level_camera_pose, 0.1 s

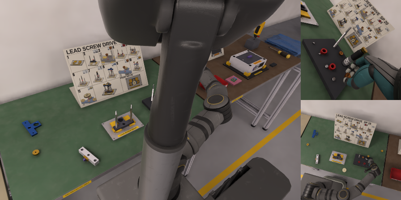R 200 727 894, 0 100 1, -78 0 63, 11, tips 13 28 104, 20 51 105, 5 51 105. Base. Camera 788, 6 66 75, 100 -9 0
R550682473500600501422500563011t500500500i500500500m500500500 B500500500

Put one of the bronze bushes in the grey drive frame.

R550667473500600501422500563000t501508498i499496498m500494498
